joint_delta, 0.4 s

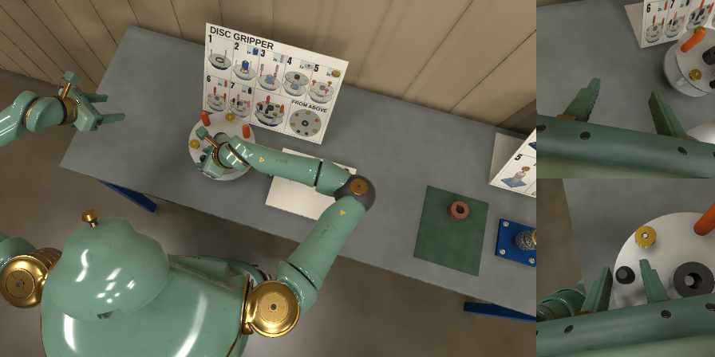R joints 88 35 -92 117 -119 59 -8, 430 2 1005, 15 58 -80, 97 -25 0, 37. L joints 113 71 -103 119 -107 59 -5, 506 252 1108, 50 -41 -76, -63 -78 0, 66. Torso joints 351. Base. Camera 106 -219 2007, 28 3 -96, 13 -99 1

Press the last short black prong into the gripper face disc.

R551566537560507556557500 L500500500501499500501500 B500500500
